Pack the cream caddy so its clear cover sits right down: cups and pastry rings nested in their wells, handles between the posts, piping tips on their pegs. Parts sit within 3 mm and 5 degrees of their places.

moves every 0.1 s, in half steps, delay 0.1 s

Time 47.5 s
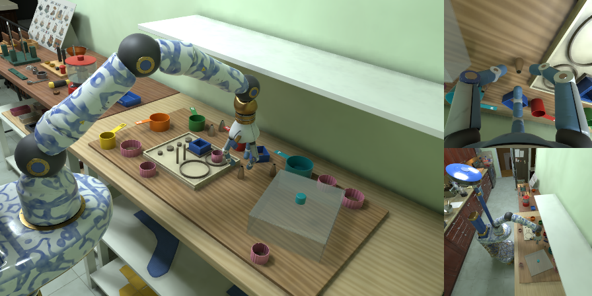C531 R526661499506600504439500579045t500470646i527515646m473515646e458568459

hold
R500506500t500504500i496498500m504498500
R500516500499500502500
R500528500497500505500t500501500i499500500m501500500
R500538500496500507500t500504499i495497499m505497499
R500540500494500506500t500501500i499499500m501500500
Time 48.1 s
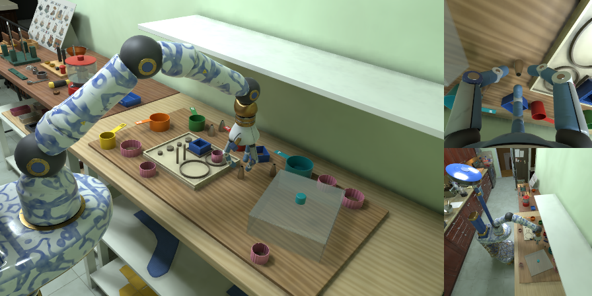C531 R526665499503600503439500579039t500473646i524514646m476514646e460571460

R500538500495500504500t500502499i497498499m503498499
R500530500498500503500t500499501i501501501m499501501
R500520500499500502500
R500510500
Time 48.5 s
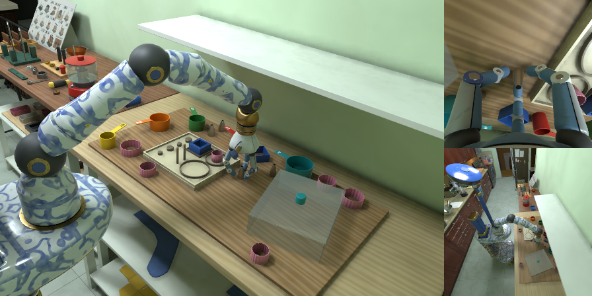C531 R526672499500600500439500579035t500474646i522513646m478513646e463575462

hold
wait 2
Rt500506500i495497500m505497500
Rt500512500i490494500m510494500
Rt500510500i491495500m509495500
